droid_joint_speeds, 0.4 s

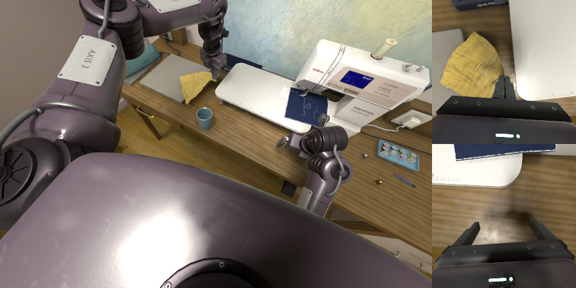R joints -5 -6 0 125 -28 -103 25, 445 -177 804, 31 0 -95, 0 -100 0, 110. L joints 98 25 -112 51 -73 15 98, 661 252 856, 12 -3 -99, -35 -94 -1, 2. Torso joints 643. Camera 112 24 1333, 40 17 -90, 38 -93 0

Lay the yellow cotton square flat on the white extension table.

[0.00, 0.00, 0.00, 0.00, 0.00, 0.00, 0.00, 0.00, -0.08, -0.21, 0.27, 0.20, 0.05, -0.37, 0.69, 0.99, 0.001]
